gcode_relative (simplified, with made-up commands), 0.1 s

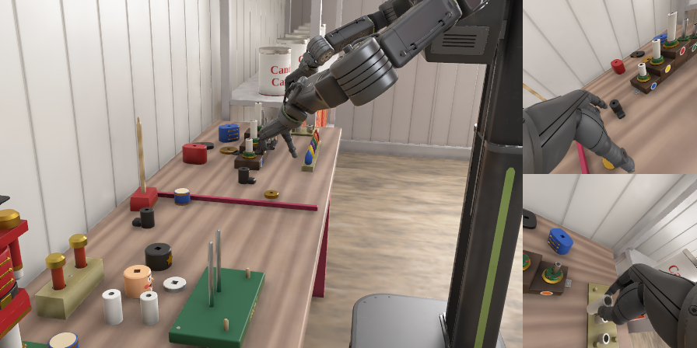R 480 -406 140, 0 0 -100, 84 -54 0, 8, tips 12 24 104, 13 52 106, 5 37 56, -8 34 50, -18 34 45. L 454 99 103, -6 -26 -96, -99 17 2, 61, tips 13 10 103, 12 -89 104, 5 -36 62, -8 -34 56, -18 -33 50. Base. Camera 249 1355 507, 18 -92 -34, -98 -19 1

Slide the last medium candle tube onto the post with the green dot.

T1 G91 G1 X10.5 Y18.8 Z9.8 A0.3 B-0.4 C3.3 S0.0
